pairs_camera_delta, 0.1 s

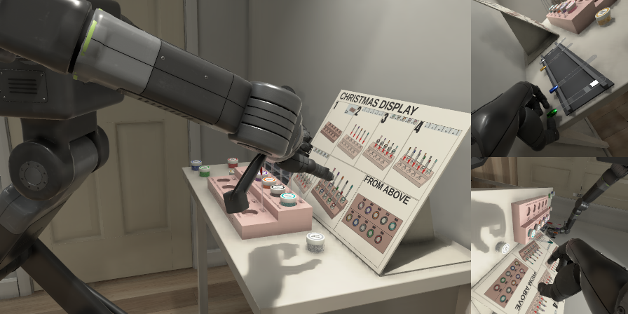R 127 21 641, 77 38 52, -47 -23 85, 25, tips 15 19 125, 15 75 126, 6 43 74, -10 40 66, -21 39 59. L 194 3 1349, 5 98 20, -26 -18 95, 9, tips 17 -30 106, 18 -64 108, 7 -43 74, -10 -40 66, -22 -39 60. Base. Camera 367, 0 -96 -26

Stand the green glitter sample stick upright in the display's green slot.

R: position x=+0 y=+0 z=+0 grip=+1 thumb thumb_x=+0 thumb_y=+0 thumb_z=+0 index index_x=+0 index_y=+0 index_z=+0 middle middle_x=+0 middle_y=+0 middle_z=+0 ring ring_x=+0 ring_y=+0 ring_z=+0 little little_x=+0 little_y=+0 little_z=+0 | L: position x=+0 y=+3 z=+1 rotation rx=+0.1 ry=+0.0 rz=+0.0 thumb thumb_x=+0 thumb_y=+0 thumb_z=+0 index index_x=+0 index_y=+0 index_z=+0 middle middle_x=+0 middle_y=+0 middle_z=+0 ring ring_x=+0 ring_y=+0 ring_z=+0 little little_x=+0 little_y=+0 little_z=+0 | base forward=+0 left=+0 turn_left=+0.0
